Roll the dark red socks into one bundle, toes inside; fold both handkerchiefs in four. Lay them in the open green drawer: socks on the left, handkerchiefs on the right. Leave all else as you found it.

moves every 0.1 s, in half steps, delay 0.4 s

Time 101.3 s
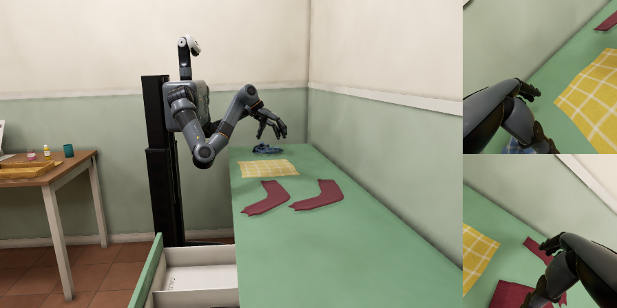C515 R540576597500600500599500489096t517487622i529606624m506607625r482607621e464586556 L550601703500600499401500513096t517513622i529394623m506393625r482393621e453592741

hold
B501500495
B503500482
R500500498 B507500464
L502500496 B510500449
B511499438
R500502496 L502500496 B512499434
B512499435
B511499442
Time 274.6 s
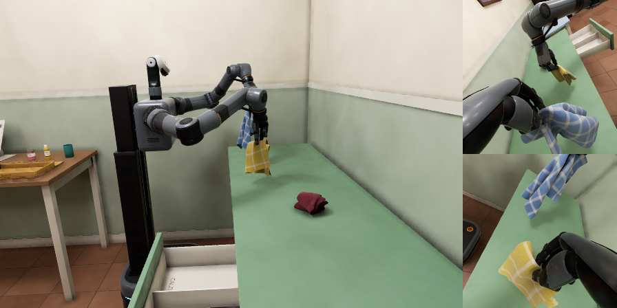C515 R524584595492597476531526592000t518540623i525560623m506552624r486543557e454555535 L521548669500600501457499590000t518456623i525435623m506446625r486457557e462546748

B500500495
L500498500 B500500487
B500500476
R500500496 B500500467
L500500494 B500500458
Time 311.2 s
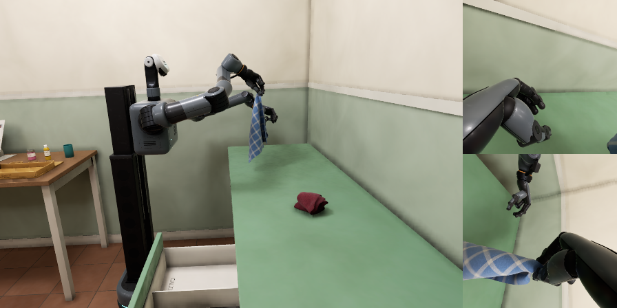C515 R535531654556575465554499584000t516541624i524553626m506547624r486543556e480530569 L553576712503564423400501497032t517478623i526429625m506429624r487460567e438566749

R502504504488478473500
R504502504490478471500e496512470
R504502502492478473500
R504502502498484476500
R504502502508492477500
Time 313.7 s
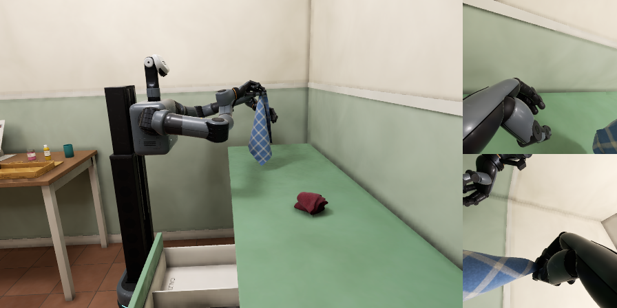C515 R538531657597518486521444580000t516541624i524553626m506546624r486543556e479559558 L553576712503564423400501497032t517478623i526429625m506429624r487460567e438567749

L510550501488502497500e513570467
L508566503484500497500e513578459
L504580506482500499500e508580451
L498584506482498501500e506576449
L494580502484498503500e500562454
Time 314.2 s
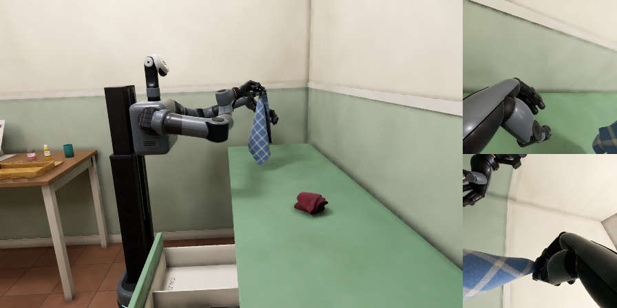C515 R538531657597517486521444580000t516541624i524553626m506546624r486543556e479559558 L554579711503560420400502498032t517478623i526429625m506429624r487460567e440573746

L492564499488498503500e499544466
L494538498492498503500e498524480
Le499510492
hold
L500498498
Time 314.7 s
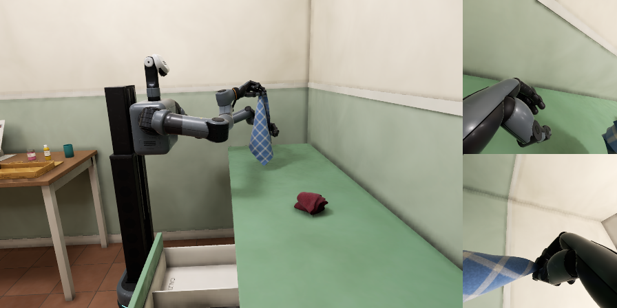C515 R538532657597518486521444580000t516541624i524553626m506546624r486543556e479559558 L555600712503547412400501497032t517478623i526429625m506429624r487460567e442593733

hold
hold
hold
hold
hold
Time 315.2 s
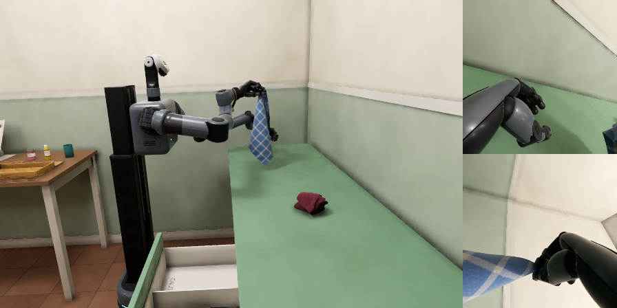C515 R538531657597518486521444580000t516541624i524553626m506546624r486543556e479559558 L554605712503544410400500496032t517478623i526429625m506429624r487460567e442596731

hold
hold
hold
hold
hold
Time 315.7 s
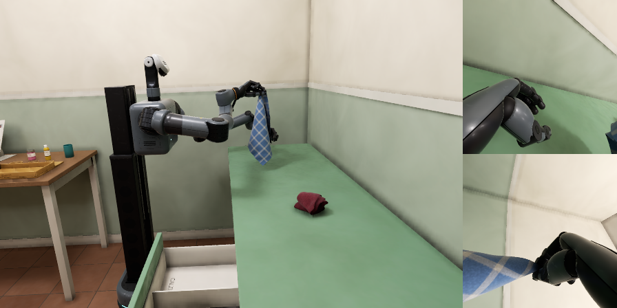C515 R538531657597518486521444580000t516541624i524553626m506546624r486543556e479559558 L554605712503544410400500496032t517478623i526429625m506429624r487460567e442596731

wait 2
R498500498500496500500 L497496492500506500500t500503500i500497500m500497500
R494498498500492500500 L493490485500512500500t500504500i500496500m500496500
R492498497500488500500 L490486477500518500500
R490498495500484500500 L488484471498522500500
R488500495500480500500 L485478465498526500500
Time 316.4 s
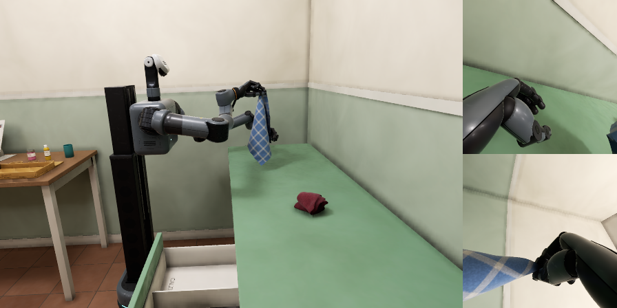C515 R538531657597518486521444580000t516541624i524553626m506546624r486543556e479559558 L554605712503544410400500496032t517478623i526429625m506429624r487460567e442596731

R486500495500476500500 L483476459498530500500
R486498495500474500500 L480474455498532500500
R488500495500474500500 L480472453500534502500
R486498495502476500500 L482474455500534502500
R486500495502476500500e483502467 L482474455498532500500
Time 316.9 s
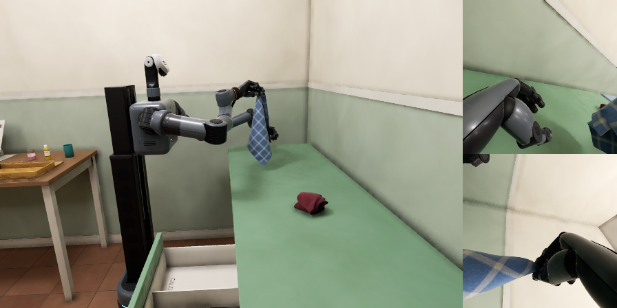C515 R535531657598518499511444582000t516541625i524553626m506546624r486543556e477560551 L550601705487543411401500514039t516481623i526425625m506425624r487460567e446593730

R488500497500476498500 L482474457498532500500
R488500497500476498500 L483474459498530500500
R490498497500480500500 L485480465498526500500
R494500497500484500500 L488484471500520500500
R494500498500488500500 L490488479500514500500
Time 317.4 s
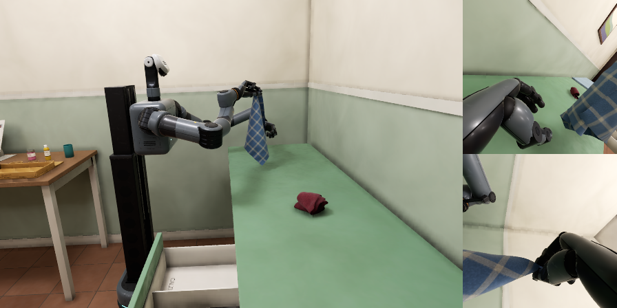C515 R531531656596518522491444582000t516541625i524552626m506546624r486543556e473562541 L544593693460542419410500544040t516481623i526425625m506425624r487460567e455588726

R496500498500492500500 L493492487500510500500
hold
hold
hold
hold
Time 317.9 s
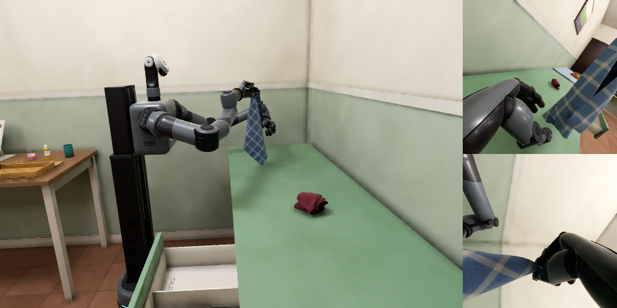C515 R528531656591518538477444580000t516541625i524552625m506546624r486543556e470563536 L540588684443541429422500563040t516481623i526425625m506425624r487460567e462584722

hold
hold
hold
hold
hold
hold
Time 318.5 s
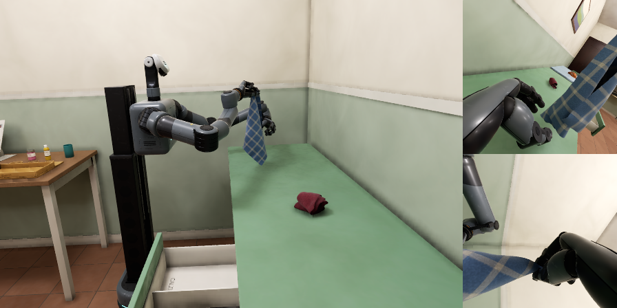C515 R528531656590517540476444579000t516541625i524552625m506546624r486543556e469563536 L539588683441541430424500564040t516481623i526425625m506425624r487460567e462584721

hold
L489494487
L478490472
L469488464498500502500
L467486461
L469490464500502500500
L472494472500506500500
L472498480500510502500
L475498484500510500500
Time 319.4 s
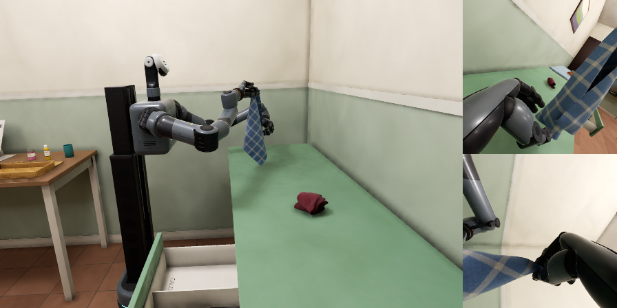C515 R528531656590517540476444579000t516541625i524552625m506546624r486543556e470563536 L535586679441541430424500564040t516481623i526425625m506425624r487460567e458588722

L475500488500510500500
L477500494500510500500
L488500497
hold
L500500500
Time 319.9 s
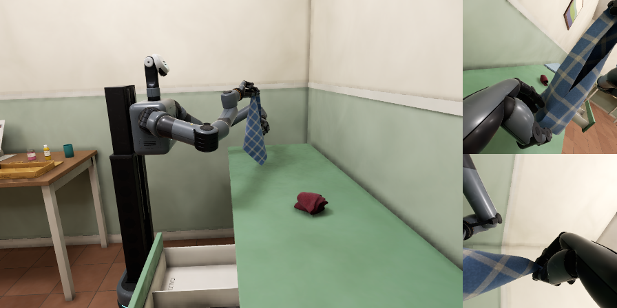C515 R528531656590518540476444579000t516541625i524552625m506546624r486543556e469563536 L527584671437541434427500569040t516481623i526425625m506425624r487460567e454593723

hold
hold
hold
hold
hold
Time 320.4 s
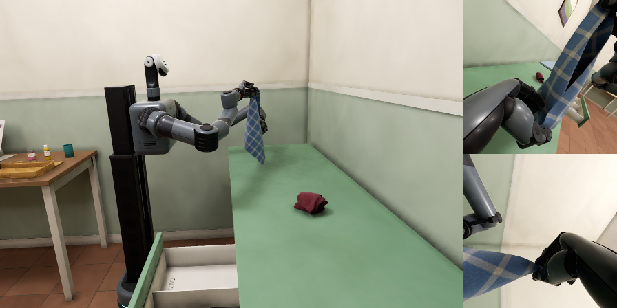C515 R528531656590518540476444579000t516541625i524552625m506546624r486543556e470563536 L524585671434541437431500572040t516481623i526425625m506425624r487460567e454593723

hold
hold
hold
hold
hold
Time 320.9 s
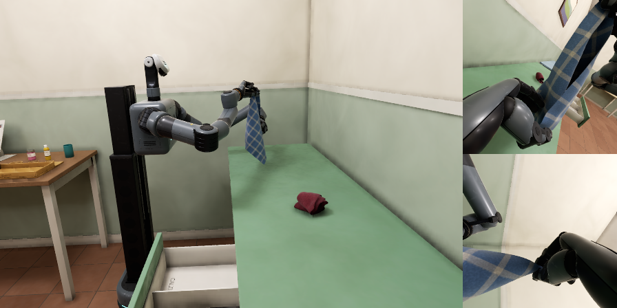C515 R528531656590517540476444579000t516541625i524552625m506546624r486543556e469563536 L524585671434541437431500572040t516481623i526425625m506425624r487460567e454593723

hold
hold
L490498505
L481498510
L477500510
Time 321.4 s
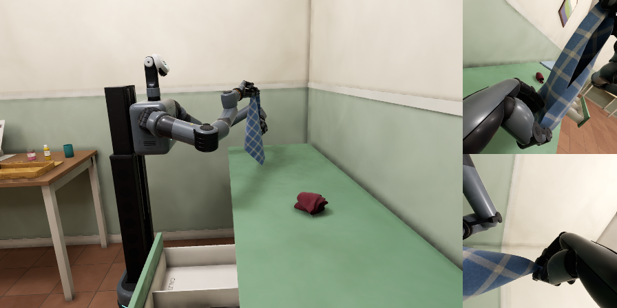C515 R528531656590517540476444579000t516541625i524552625m506546624r486543556e469563536 L524585671434541437430500572040t516481623i526425625m506425624r487460567e454593723

L478500506
L480502498
L483504491
L490504495
L496502498
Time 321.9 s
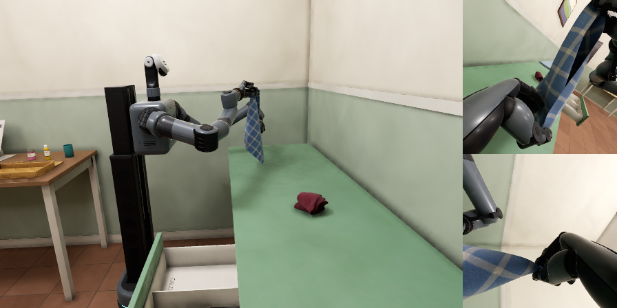C515 R528531656590517540476444579000t516541625i524552625m506546624r486543556e469563536 L520584672434541436430500572040t516481623i526425625m506425624r487460567e451595724

hold
Lt500497500i500503500m500503500
Lt500494500i500505500m500505500
Li500505500
Lt500496500i500505500m500505500
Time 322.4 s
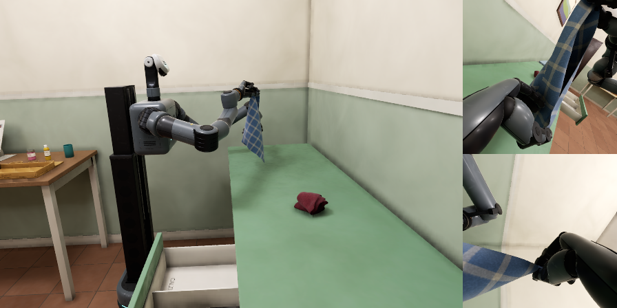C515 R528531656590517540476444579000t516541625i524552625m506546624r486543556e470563536 L517585671434541436430500572040t516481623i526425625m506425624r487460567e448597725

Lt500497500i500505500m500505500
Lt500497500i500505500m500505500
Lt500497500i499505500m500505500
Lt500496500i499505500m500505500
Lt500496500i499505500m500505500
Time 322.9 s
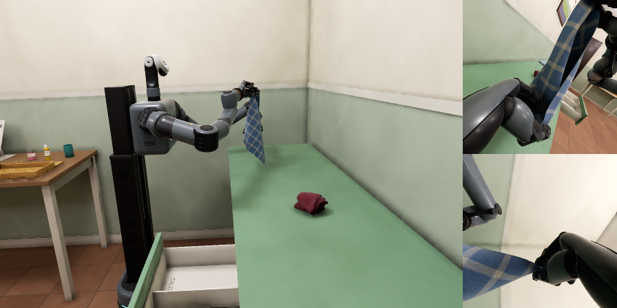C515 R528531656590517540476444579000t516541625i524552625m506546624r486543556e470563536 L517585671434541437431500572027t517476623i525432625m506431624r487460567e448597725

Lt500496500i499506500m500505500
Lt500496500i499506500m500505500
Lt500496500i499506500m500505500
Lt500496500i499506500m500505500
Lt500496500i499506499m500505500
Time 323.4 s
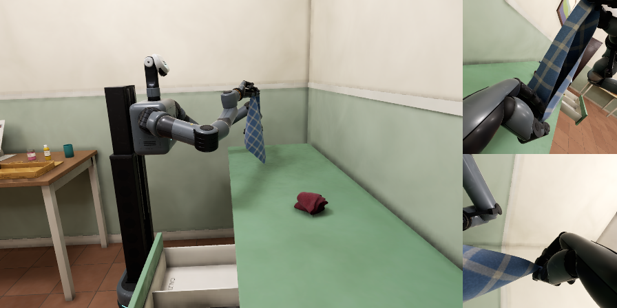C515 R528531656590517540476444579000t516541625i524552625m506546624r486543556e469563536 L517585671434541437431500572014t517470623i525439625m506439625r487460567e448597725

Lt500496500i499507499m500505500
Lt500496500m500505500
Lt500495500m500505500
Lt500494500
Lt500493499
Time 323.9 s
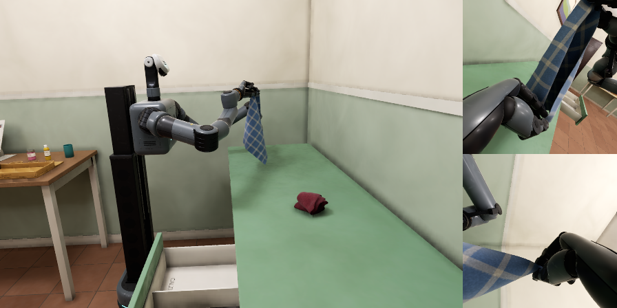C515 R528531656590517540476444579000t516541625i524552625m506546624r486543556e469563536 L517585671434541437431500572000t517465623i524449625m506447625r487460567e448597725

Lt500492499
Lt501492498m500503498
Lt502485495i499508497m500507496r500500498
Lt503477491i499512495m500510494r500500497
Lt503476490i499514494m500509495r500500497
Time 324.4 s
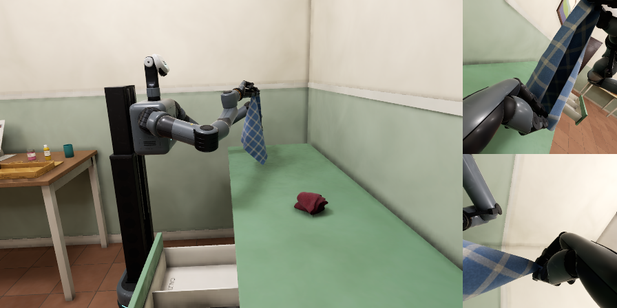C515 R528531656590517540476444579000t516541625i524552625m506546624r486543556e469563536 L517585671434541437431500572000t516462625i524449625m506452625r487460567e448597725

Lr500500497
Lr500500497
Lr500500497
Lr500500497
Lr500500497
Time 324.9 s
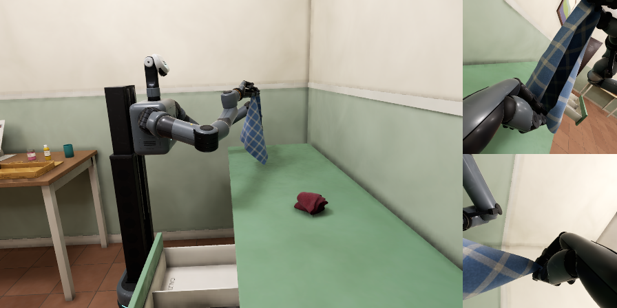C515 R528531656590517540476444579000t516541625i524552625m506546624r486543556e469563536 L518585671434541437431500572000t517456623i524448625m506455623r487460564e448597725

hold
Lr500499498
hold
Lr500499499
Lr500499499
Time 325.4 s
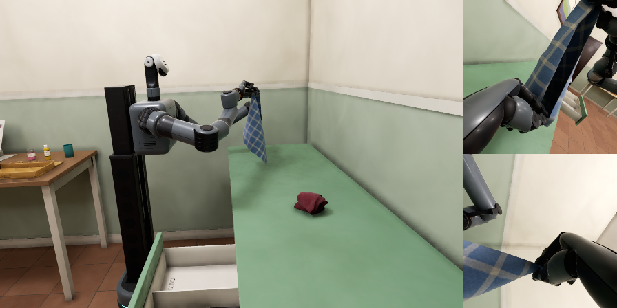C515 R528531656590517540476444579000t516541625i524552625m506546624r486543556e470563536 L517585671434541437430500572000t517457623i524448625m506455623r487460559e448597725

Lr500499499
Lr500499499
Lr500499499
hold
hold
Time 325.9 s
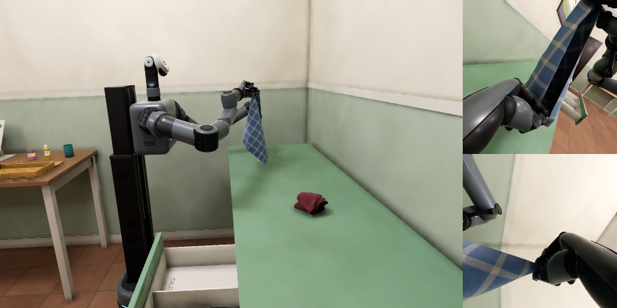C515 R528531656590517540476444579000t516541625i524552625m506546624r486543556e470563536 L517585671434541437430500572000t517457623i524448625m506455623r487458557e448597725

hold
hold
hold
hold
hold
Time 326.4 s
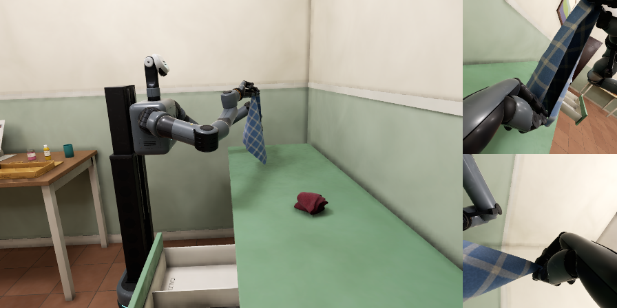C515 R528531656590517540476444579000t516541625i524552625m506546624r486543556e470563536 L517585671434541437430500572000t517457623i524448625m506455623r486457556e448597725

hold
hold
hold
hold
hold
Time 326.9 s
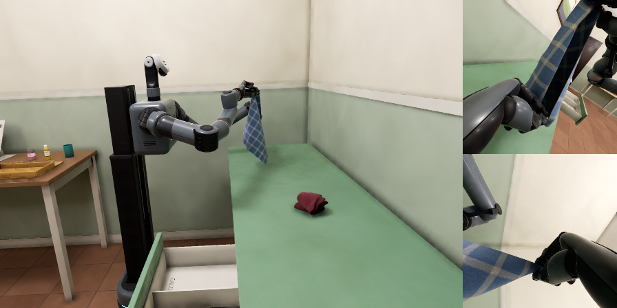C515 R528531656590517540476444579000t516541625i524552625m506546624r486543556e469563536 L517585671434541437430500572000t517457623i524448625m506455623r486457556e448597725

L498500502500496500500
L498500502500492500500t502486494i499509497m500502498r500500502
L496500502500492500500t501503499i501493501m500489501r500501505
L496498502500492500500t500517501i501484501m500478502r500502507
L498498502500490500500t500520501i502481500m500475502r500501505
L498500504500490500500t499519501i502484499m500482501r500501505
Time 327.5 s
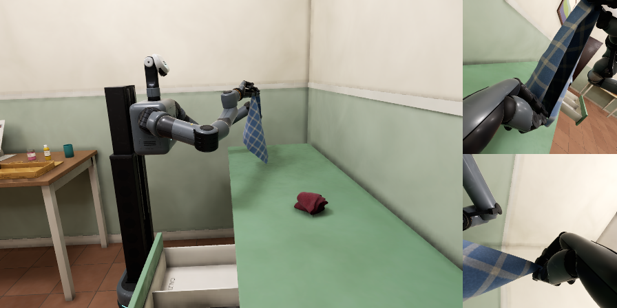C515 R528531656590517540476444579000t516541625i524552625m506546624r486543556e469563536 L517585671435541436430500571000t517457623i524448625m506455623r486457556e447597725

L496500504500492500500i501490499m500491500r500501504
L496500502500492500500t500505500i500496499
L498500502500492500500i500499499
L498500502500490500500e483502511
L498500502500490500500
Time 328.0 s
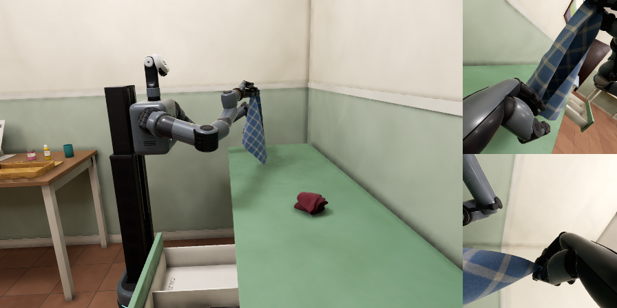C515 R528531656590517540476444579000t516541625i524552625m506546624r486543556e469563536 L517585672441541430424500565027t517474624i526431626m506430625r487459564e443599727

L496500502498492500500
L496500502498492500500
L498498502500492500500
hold
L498500500500498500500
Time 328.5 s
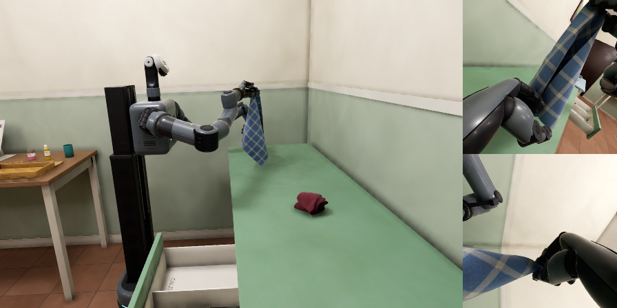C515 R528531656590517540476444579000t516541625i524552625m506546624r486543556e470563536 L517585673447541426419500558036t517479624i526427625m506427625r487460566e439600729

hold
hold
hold
hold
hold
